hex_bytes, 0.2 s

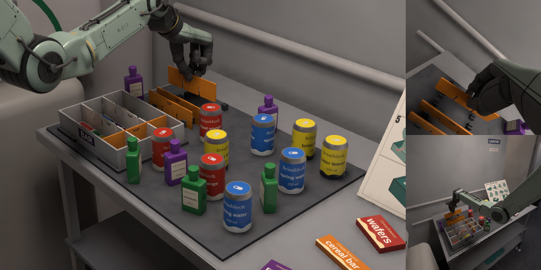R -33 586 1370, 6 100 5, 71 -8 70, 0, tips 20 48 148, 31 65 149, 8 65 149, -13 50 71. Camera 1556, 0 49 87, 100 1 0

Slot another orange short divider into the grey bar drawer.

7E46B976B7F38285C3FFF8008008008008008008008008008008047E7
